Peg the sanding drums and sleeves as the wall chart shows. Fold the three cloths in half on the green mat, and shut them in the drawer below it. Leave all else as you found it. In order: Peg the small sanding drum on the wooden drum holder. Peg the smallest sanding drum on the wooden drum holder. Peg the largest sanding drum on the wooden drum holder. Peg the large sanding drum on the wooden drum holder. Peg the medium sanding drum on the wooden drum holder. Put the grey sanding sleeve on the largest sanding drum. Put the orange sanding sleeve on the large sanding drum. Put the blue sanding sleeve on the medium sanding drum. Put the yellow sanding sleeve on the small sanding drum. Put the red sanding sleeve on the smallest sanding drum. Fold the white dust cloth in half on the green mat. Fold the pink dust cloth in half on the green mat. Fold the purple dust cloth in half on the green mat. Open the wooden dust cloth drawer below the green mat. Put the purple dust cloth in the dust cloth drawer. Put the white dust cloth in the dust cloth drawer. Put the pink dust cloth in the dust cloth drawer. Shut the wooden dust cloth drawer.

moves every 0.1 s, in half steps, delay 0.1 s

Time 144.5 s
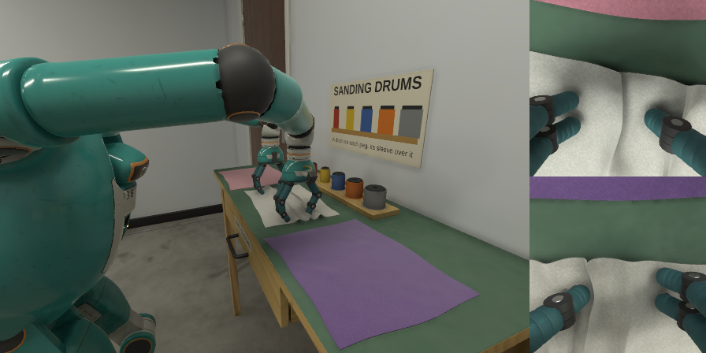C516 R523571400499600499406499466049t500470644i512537646m488536646e496495335 L505573453497600499594503534049t500529644i512463646m488463646e441501488

Rt500501501
Rt500500501
hold
hold
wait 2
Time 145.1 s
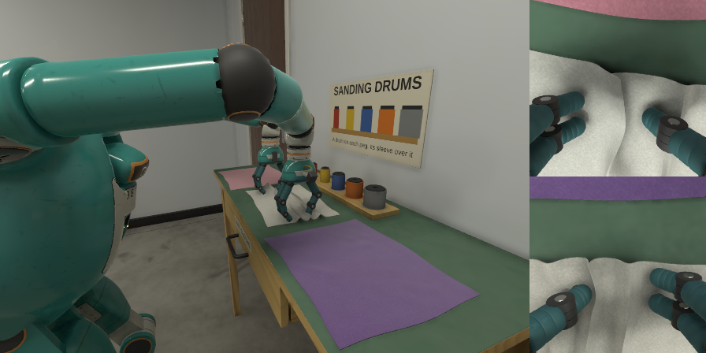C516 R524571400499600500406499466045t500470645i512533646m488533646e496495334 L505573453498600499594503534045t500528645i512466646m488466646e441501488

R498502499502500493500t500499500 L500500500504500491500t500502500
R498500499506500482500t500498500 L498498501509500481500t500503500i500501500
R495498497508500475500t500496501m500501501e499476471 L496496499510500475500t500505501
R495496497510500475500i500500501 L496496499511500472500
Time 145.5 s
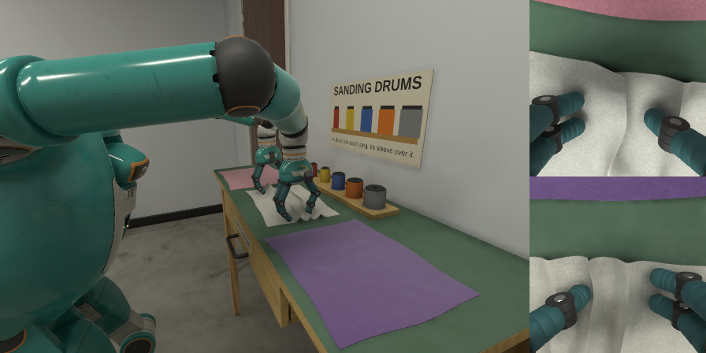C516 R523570400508600502406508466046t500469645i512533646m488533646e496493332 L505572453507600503594493534048t500530645i512465646m488466646e439499491

R493498496511500472500 L491496498511500472500i500502501
R490498494511500472500 L489496497511500472500m500501501
R488500493509500479500 L487498497508500477500i500502501m500501501
R486500493504500484500 L486500495506500484500e487488514
